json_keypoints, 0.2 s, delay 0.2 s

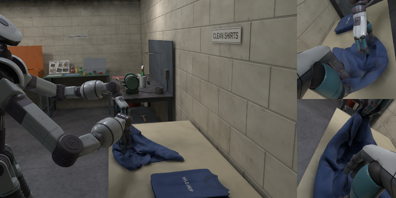R 654 -56 74, -1 0 -100, 45 89 0, 60, tips 21 18 153, 30 98 155, 6 98 154. L 708 186 195, 0 -1 -100, -38 92 -1, 0, tips 23 -51 151, 31 -69 156, 6 -63 152. Base. Camera 233 -1720 774, 33 92 -22, 94 -34 -3
{"right": {"points": [655.7, -56.5, 194.5, 636.2, -91.5, 74.5, 672.4, -20.3, 74.4], "thumb": [21.1, 18.0, 153.0], "index": [30.0, 98.1, 155.1], "middle": [6.1, 98.4, 154.3]}, "left": {"points": [708.0, 187.1, 314.8, 704.3, 195.7, 194.7, 712.0, 177.2, 194.8], "thumb": [22.5, -51.3, 151.4], "index": [30.6, -69.2, 155.6], "middle": [6.3, -63.0, 152.5]}, "base": [0.0, 0.0, 0.000]}

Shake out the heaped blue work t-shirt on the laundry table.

{"right": {"points": [656.5, -56.1, 194.3, 637.9, -93.0, 74.7, 671.0, -19.6, 74.0], "thumb": [21.6, 17.0, 153.5], "index": [30.0, 98.3, 155.1]}, "left": {"points": [708.0, 187.4, 314.8, 704.3, 196.0, 194.8, 712.0, 177.5, 194.9], "thumb": [25.5, -79.9, 138.1], "index": [28.4, -43.4, 143.4], "middle": [6.8, -55.1, 148.4]}, "base": [0.1, 0.0, 0.000]}
